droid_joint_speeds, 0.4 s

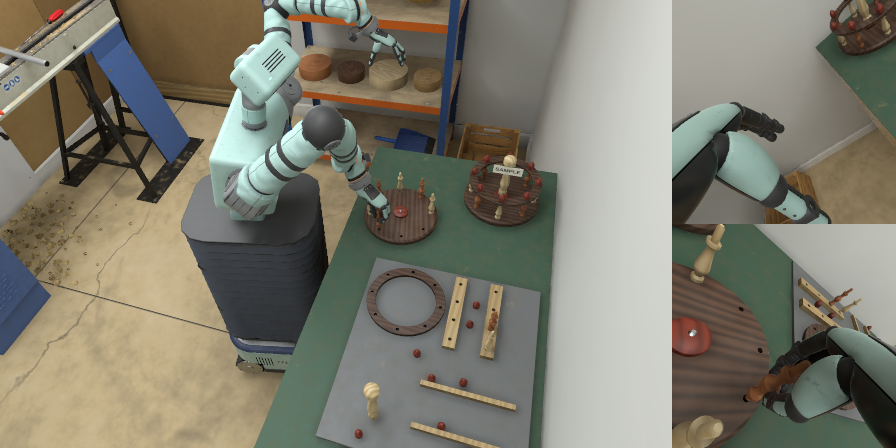R joints 147 38 -128 135 106 -75 173, 394 -121 957, 0 0 -100, 79 -62 0, 10, tips 12 28 104, 20 54 105, 6 47 105. L joints 62 126 -30 123 131 -74 52, 401 369 1147, 0 0 -100, -100 0 0, 81, tips 13 10 103, 18 -89 104, 3 -90 105. Torso joints 207. Base. Camera 452 -1070 2014, -12 65 -75, 99 10 -8

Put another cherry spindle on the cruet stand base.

[0.04, -0.04, -0.06, 0.01, -0.06, 0.09, -0.01, 1.00, 0.002, -0.009, 0.003, 0.000, 0.003, 0.003, 0.002, 0.002, 0.000, 0.00, 0.00, 0.01, 0.00, 0.01, -0.01, 0.00, 0.00, 0.000, 0.000, 0.000, 0.000, 0.000, 0.000, 0.000, 0.000, 0.000, -0.002, 0.000, 0.000, 0.000]
